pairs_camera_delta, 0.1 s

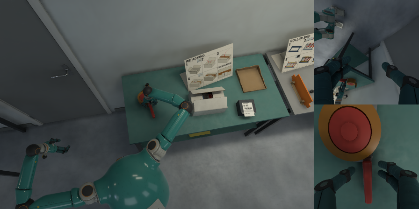R -60 -1 1677, 2 39 92, 95 -30 10, 50, tips 0 -34 146, 12 33 147, -12 33 147. L -633 268 1391, 28 4 96, -81 -53 25, 69, tips 0 43 146, 12 -43 146, -12 -43 146. Base. Camera 1595, -3 -39 -92

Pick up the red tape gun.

R: position x=+1 y=+7 z=+16 rotation rx=+0.1 ry=+0.0 rz=+0.1 grip=+1 thumb thumb_x=+0 thumb_y=+0 thumb_z=+0 index index_x=+0 index_y=+0 index_z=+0 middle middle_x=+0 middle_y=+0 middle_z=+0 | L: grip=+1 thumb thumb_x=+0 thumb_y=-1 thumb_z=+0 middle middle_x=+0 middle_y=+0 middle_z=+0 | base forward=+0 left=+0 turn_left=+0.0
